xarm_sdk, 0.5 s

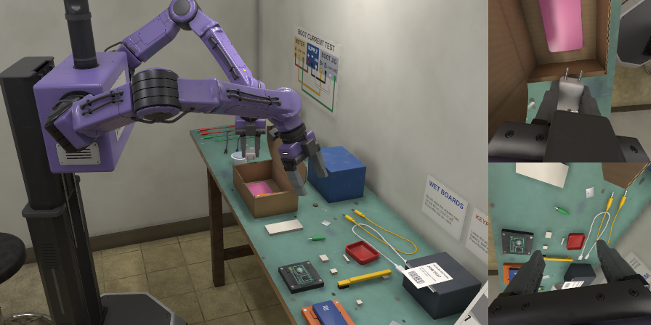R 641 -237 182, 36 -12 -93, 69 71 17, 81. L 501 112 103, 0 0 -100, -100 3 0, 33. Base. Camera 444 -1313 779, 2 89 -45, 100 -3 -1
right.set_servo_cartesian([641.1, -237.1, 182.5, 169.5, 19.5, 132.2])
right.set_gripper_position(731)
left.set_servo_cartesian([500.7, 112.3, 102.7, 179.7, 0.2, -91.6])
left.set_gripper_position(296)
base.move(0.0, 0.0, 0.0)

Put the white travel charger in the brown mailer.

right.set_servo_cartesian([640.6, -236.9, 182.9, 169.5, 19.5, 132.2])
left.set_servo_cartesian([522.5, 40.3, 51.4, 179.7, -0.2, -74.8])
left.set_gripper_position(0)
